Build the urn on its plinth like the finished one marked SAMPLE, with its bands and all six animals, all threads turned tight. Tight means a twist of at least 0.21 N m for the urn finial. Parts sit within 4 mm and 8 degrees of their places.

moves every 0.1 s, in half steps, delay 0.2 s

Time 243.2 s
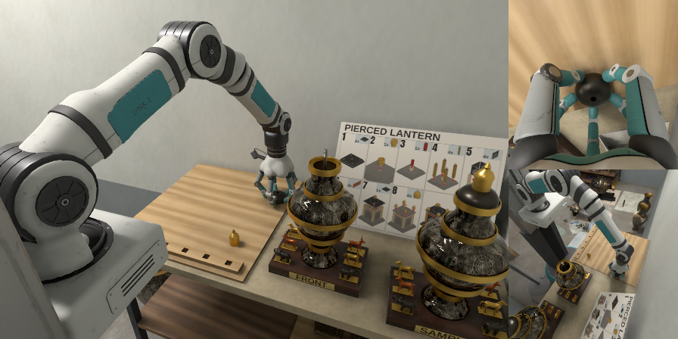C529 R514653483500600500599500484056t500464646i534489646m521530646r479529645l465489646e469527416

R499468498
hold
hold
hold
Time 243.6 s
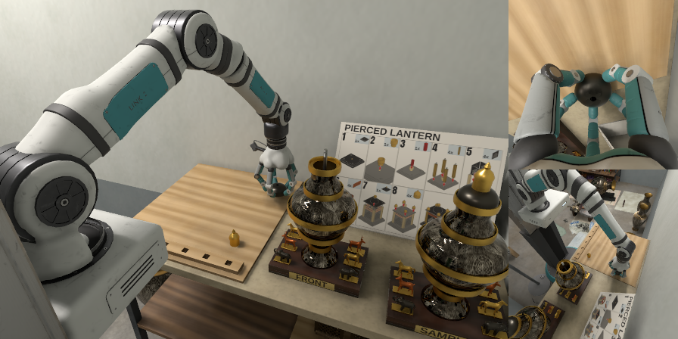C529 R514647483500600500599500484056t500464646i534489646m521530646r479529645l465489646e468523415

R503474492
R507450481
R512426459
R519416438
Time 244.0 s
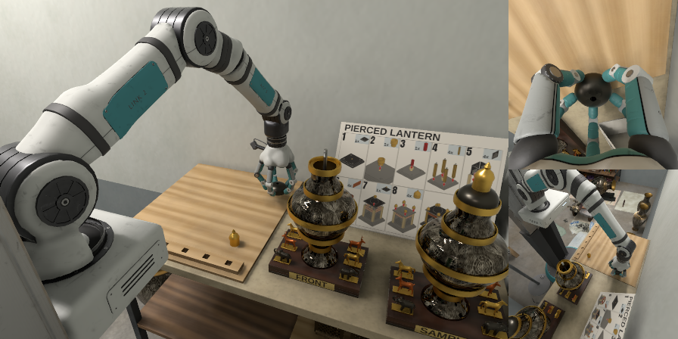C529 R514643481500600500599500484056t500464646i534489646m521530646r479529645l465489646e468519413

R526406424503500501500
R528406418
R528404418
R528404418
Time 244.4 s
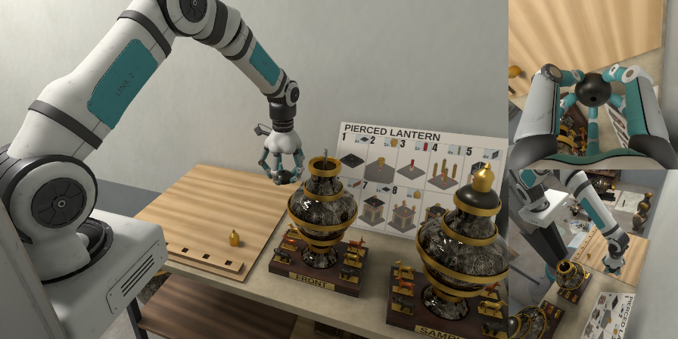C529 R519624467500600502599500484056t500464646i534489646m521530646r479529645l465489646e466503401

R527400421
R528398425
R527396427
R528396429499500503500
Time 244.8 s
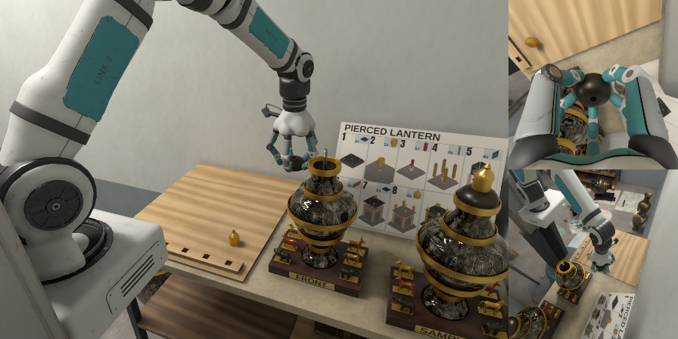C529 R525604450500600502599500484056t500464646i534489646m521530646r479529645l465489646e462490387

R527398425
R525402422
R522410412501500502500
R522420406
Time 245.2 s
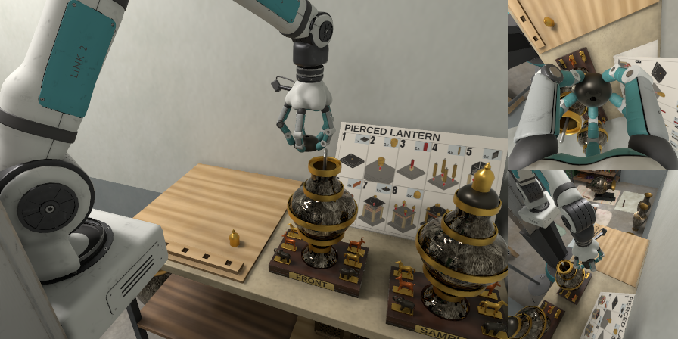C529 R531582435499600502599502484056t500464646i534489646m521530646r479529645l465489646e457483374

R518436407
R512456419
R508484443500500500500
R505510464
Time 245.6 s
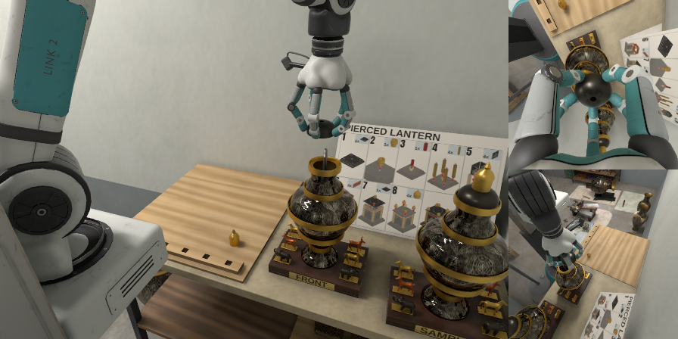C529 R534569416498600503599502484056t500464646i534489646m521530646r479529645l465489646e451478365

R503538483
R499554494
R499554498
R499542498
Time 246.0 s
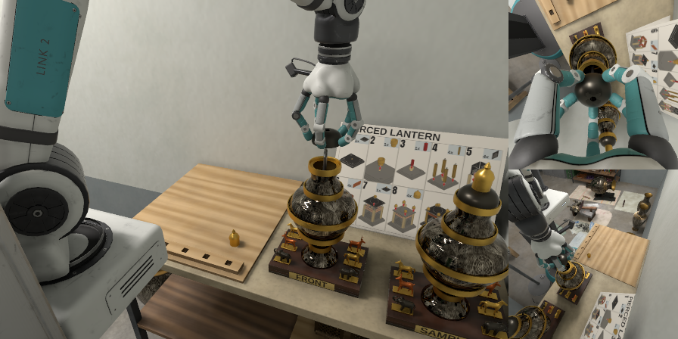C529 R535576411498600503599502484056t500464646i534489646m521530646r479529645l465489646e452478364

R499522498
hold
hold
hold
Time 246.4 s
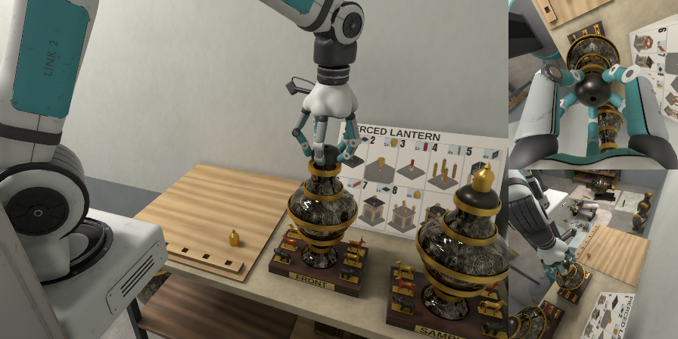C529 R535582411498600503599502484056t500464646i534489646m521530646r479529645l465489646e454479365

R497502499498500501500
R497510499
R498514501498500501500
R497512499
R497508499
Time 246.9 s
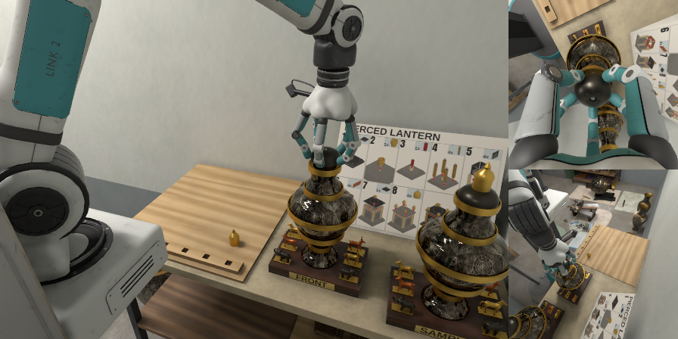C529 R535584411497600501599503484056t500464646i534489646m521530646r478529645l465489646e455480366

R497506499
R499504498
hold
hold
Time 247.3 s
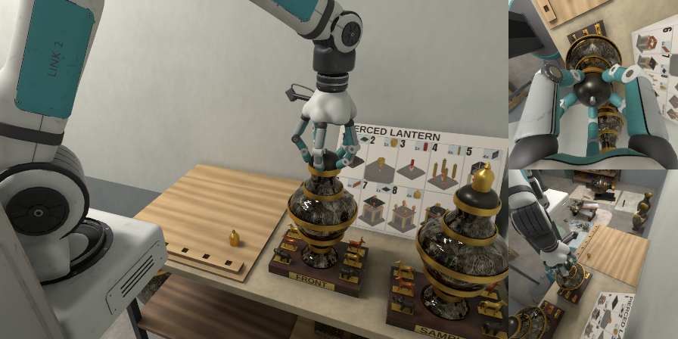C529 R535585411498600501599502484056t500464646i534489646m521530646r478529645l465489646e456480366

Rt500503499i496501499m498497499r502497500l504501499
Rt500501500i499500500m500500501r500500501l501500500
Rt500499500i501500500m500501500r500501500l499500500
Rt500499500m501501500r499501500
Rt500499500i501500500r499501500l499500500
Rt500499500i501500500m501501500r499502500l499500500
Rt500495500i505498500m504505501r496505501l495498500
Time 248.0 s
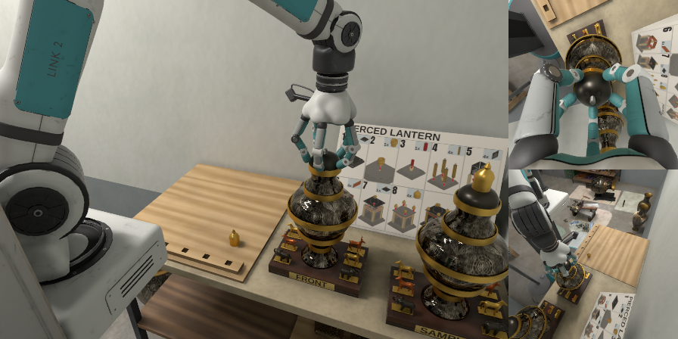C529 R535586411498600501599502484058t500463647i536488647m522530645r478530645l463488646e456480366

Rt500493500i506498500m506508501r493509501l494498500
Ri506498500m507509501r492510502
Rm503504500r492511502
Rm501500500r499502501
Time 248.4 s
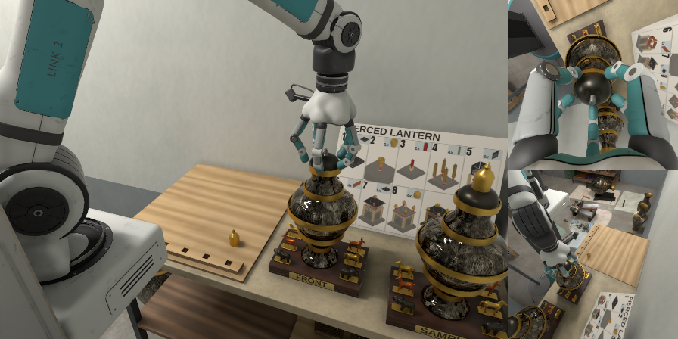C529 R535586411498600501599503484073t500456647i541487647m526536646r474536646l458487646e456480366

Rm499498500r502498500
Rr503496500
hold
hold
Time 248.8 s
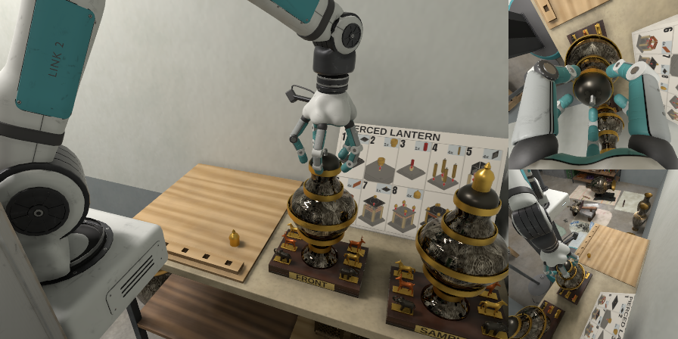C529 R535586411497600501599503484075t500455647i543486647m527537646r473538647l457486646e456480366

R499474498
R497450499t500502500i498501500m499499500r501498500l501500500
R496436497t500505500i495502500m497496500r503496500l505501500
R494436496500498500500t500509500i492503500m495494500r505493500l508502500
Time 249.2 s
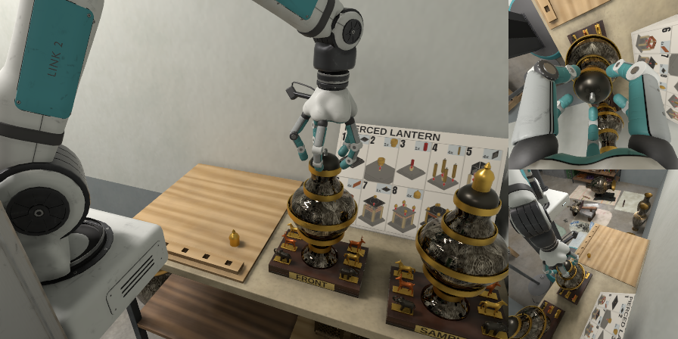C529 R535581411498600501599503484073t500456647i543486647m526536646r474536647l457486646e454479365

R481454498500490500500t500510500i490503500m494492500r507491500l510503500
R462478498497480499500t500505500i495501500m497497500r503496500l504502500
R433506499496464497500t500504500i495501500m497496500r503496500l504502500
R410526503496450497500t500502499i497501499r502497499
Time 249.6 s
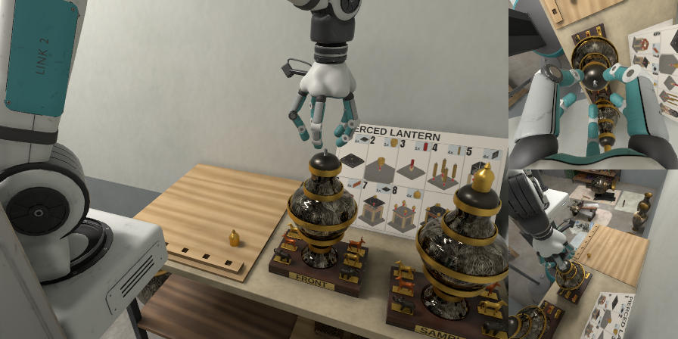C529 R531572411498600501600502491054t500466647i534489647m521529646r479528647l466489646e449477363

R397546507495440498500t500508497i489504496m494492497r507491496l510503497
R400562514495436498500t500501500i499501500m499499500r501499500l502500500
R415580522497434499500t500502500i496501499m498497499r503497499l504501499
R430594531500434500500t500497502i504499502m502502502r497503502l498499502
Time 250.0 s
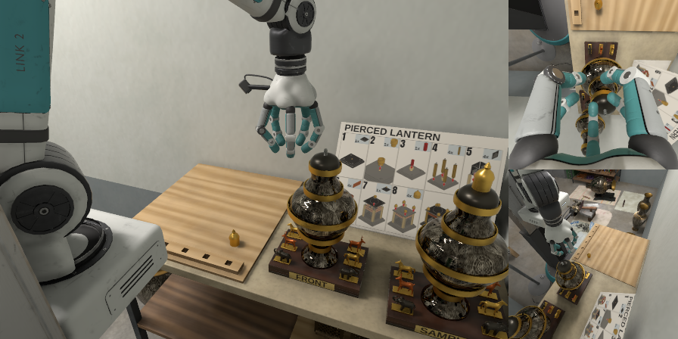C529 R511581413501600497595500533042t500471645i527491645m517524645r483523645l472491645e438474360

R442602532503434501500m501501501
R445604528505432502500i503499501
R443602529505432502500l499500500
R441600530503434501500r500501500
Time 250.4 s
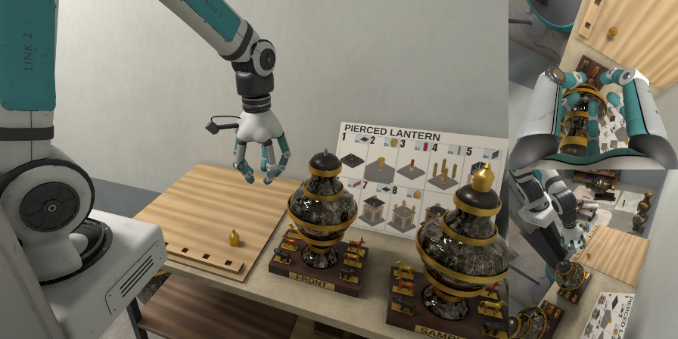C529 R498602420502600498567500574047t500468647i530490646m519526646r481525647l470490647e441475365

R441598535501434502500
R444596536501434502500
R451592532502444504500
R461584525502456504500
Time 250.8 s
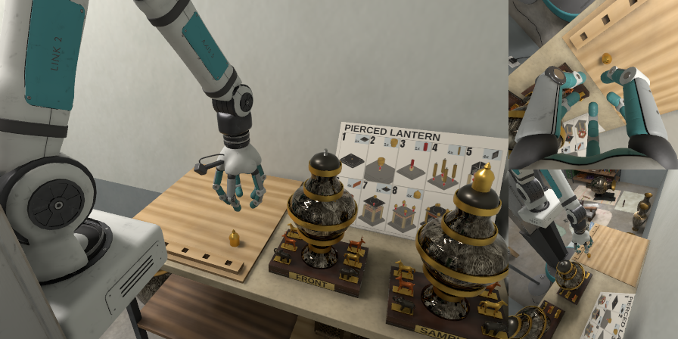C529 R485624428502600500524500597048t500468647i531490647m519526646r481526647l469490647e447480379

R480566514501474502500
R493546503
R499522498
R501506497
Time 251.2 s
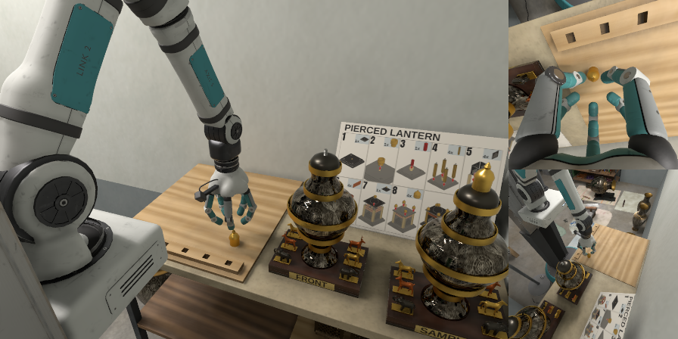C529 R480639431500600500503500600048t500468647i531490647m519526646r481526647l469490647e452488390

hold
hold
hold
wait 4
R501522497500498500500
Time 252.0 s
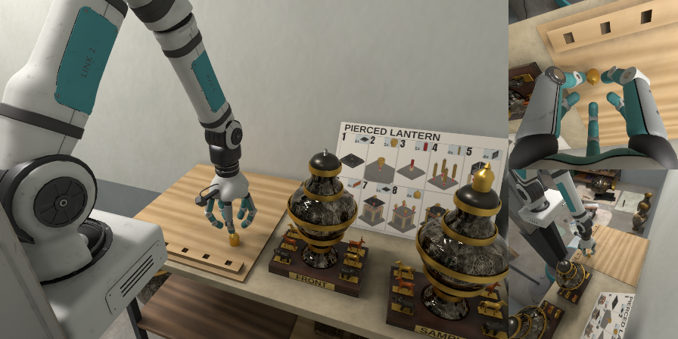C529 R480640431500600500503500600048t500468647i531490647m519526646r481526647l469490647e452488391

R501546497
R502560499
R500558500
R498546496
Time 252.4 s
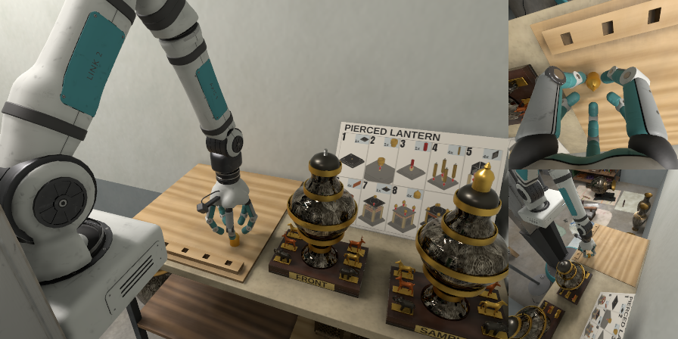C529 R480648432500600500502500600048t500468647i531490647m519526646r481526647l469490647e456493396

R498530496
R501514497
hold
hold
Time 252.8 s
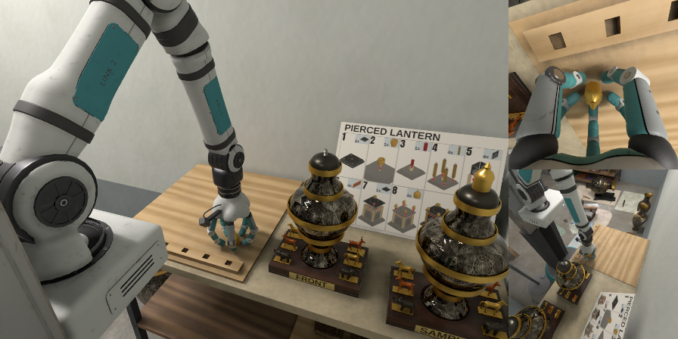C529 R480656431500600500502500600048t500468647i531490647m519526646r481526647l469490647e459498400

Rt500502500i499500500m499499500r501499500l502500500
Rt500506500i495501500m497496500r503496500l505501500
hold
Rt500506500i495502500m497496500r503496500l505502500
Rt500506500i495502500m497496500r503496500l505502500
Rt500505500i495502500m497496500r503496500l505502500
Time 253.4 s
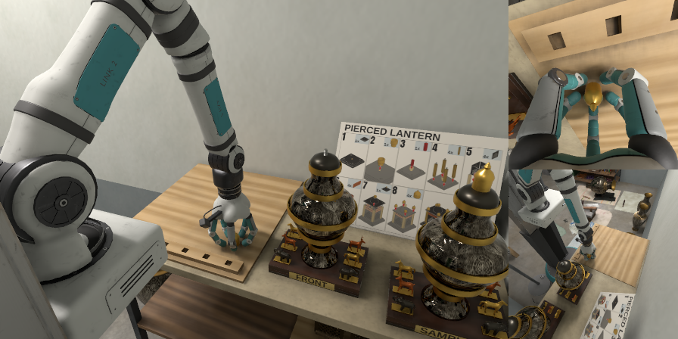C529 R480656431500600500502500600040t500473647i527491647m517523646r483523647l473491647e459498400

Rt500506500i495502500m497496500r503496500l505502500
Rt500506500i495502500m497496500r503496500l505502500
Rt500506500i495502500m497496500r503496500l505502500
Rt500500499i495502500m497496500r503495500l505502500
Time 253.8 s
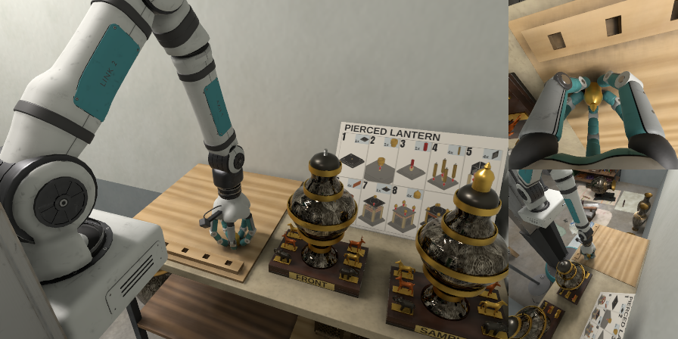C529 R480656431500600500502500600028t500480647i522493647m513519647r486519647l478493647e459498400

Rt500499499i495502499m500500499r500499499l506502499
Rt500504498i497501498m498497498r502496498l504501498
Rt500510496i492502495m495492495r506493495l508503495
Rt500513495i486504492m491487492r510487492l514505491
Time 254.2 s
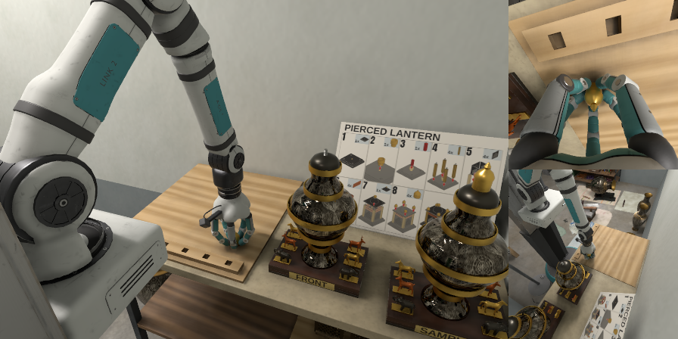C529 R480656431500600500502500600026t500480647i519494647m513518647r487517647l482494648e459498400

R499496498t500513494i484505491m490485491r511485491l516505491
R499486498
R499474498i485504492r510486491l515505492
R501462497
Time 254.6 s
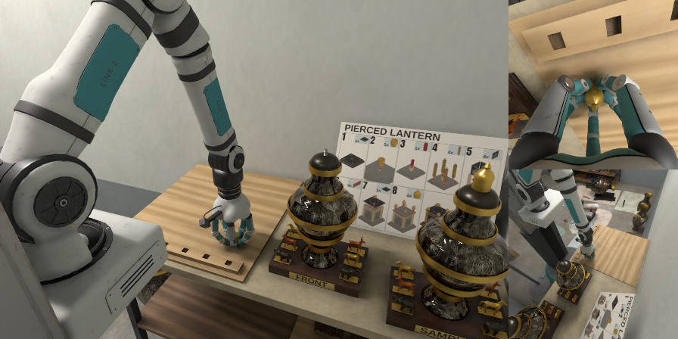C529 R480655431500600500502500600022t500483647i518495646m512517646r488516647l483494646e459498400

R502456499
R501470497
hold
hold
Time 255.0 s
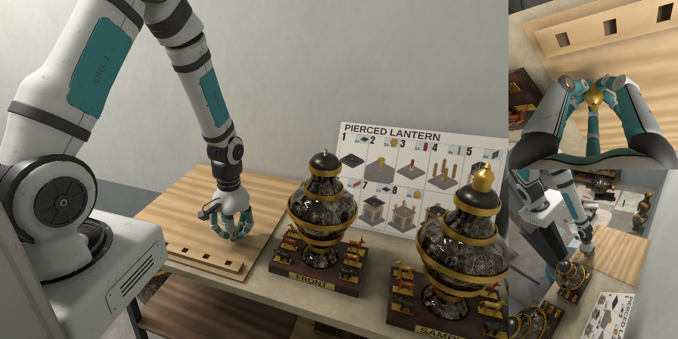C529 R480648432500600500502500600022t500483647i518495646m512517646r488516647l483494647e456493395

hold
R504474498500496500500
R511448495501486502500
R529422491501468502500
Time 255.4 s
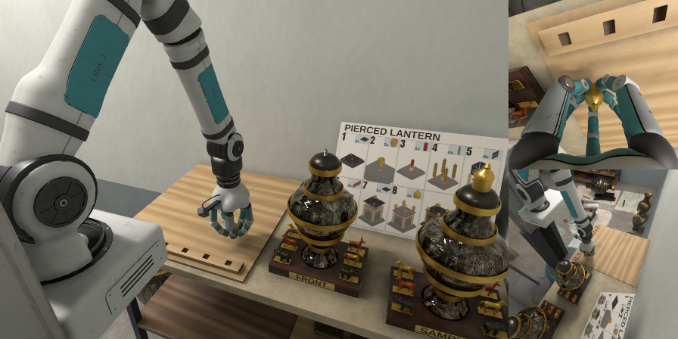C529 R480647431500600500502500600022t500483647i518495646m512517646r488516647l483494647e455492394

R547410487500450504500
R558400483500438504500
R562400482500432504500
R562396482501430502500t500513493l514506492
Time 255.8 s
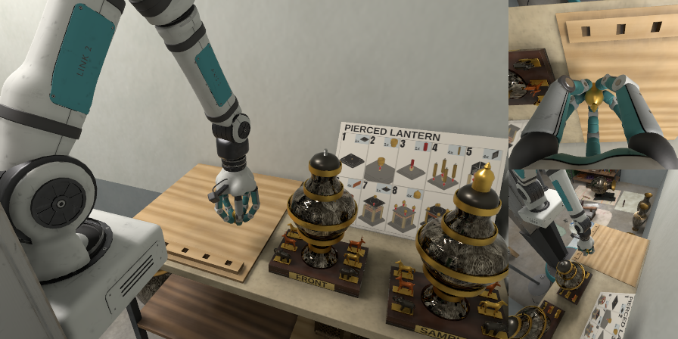C529 R487631430498600500475500597022t500483647i518495646m512517646r488516647l483494647e452483382

R561394480503432501500
R560392478502432499500
R560390478503432496500
R562392477503432496500
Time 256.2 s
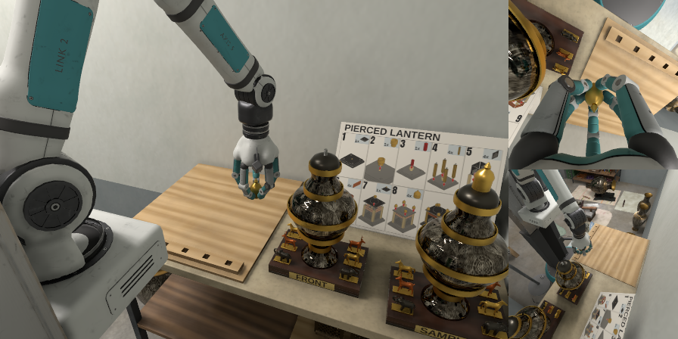C529 R501608426497600500431498573022t500483647i518495646m512517646r488516647l483494647e447478371

R566394475501432497500
R574400474499432498500
R580406469499434498500
R579418465501438497500
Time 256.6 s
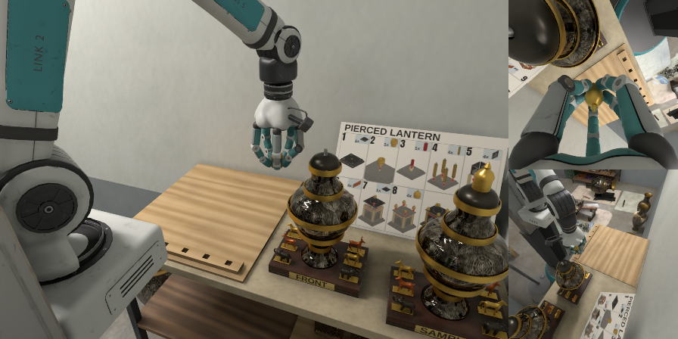C529 R514586421499600500405499530022t500483647i518495646m512517646r488516647l483494647e445476364

R574430465501446497500
R559452470499458498500i486504493m490486491l513505492
R542476478499468498500
R523504487501482497500
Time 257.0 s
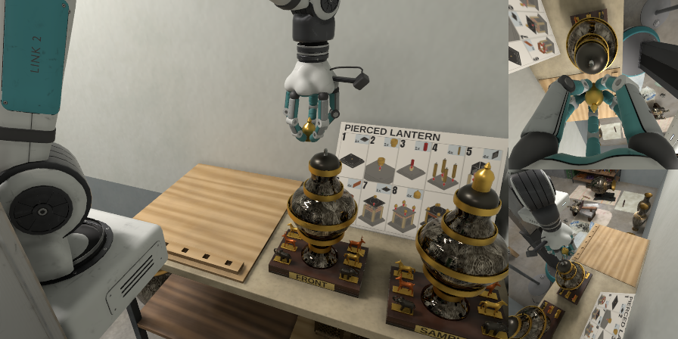C529 R531569414500600500401500488022t500483647i518495646m512517646r488516647l483494647e448477363

R508520494
R501518497500498500500
R499504498500500500500
hold
